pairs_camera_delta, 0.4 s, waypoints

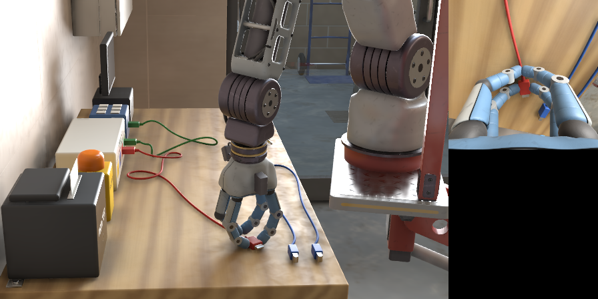R 40 146 1181, 0 91 42, 90 -18 40, 0, tips 18 -8 143, 18 4 141, -18 17 146, -18 -14 144. Base. Camera 536, 1 -95 -32

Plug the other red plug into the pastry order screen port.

position x=+1 y=+4 z=+2 rotation rx=-2.3 ry=-1.0 rz=+2.5 grip=+15 thumb thumb_x=+0 thumb_y=-8 thumb_z=+3 index index_x=+0 index_y=+12 index_z=+6 middle middle_x=+0 middle_y=-3 middle_z=+1 ring ring_x=+0 ring_y=-4 ring_z=+3 | base forward=+0 left=+0 turn_left=+0.0
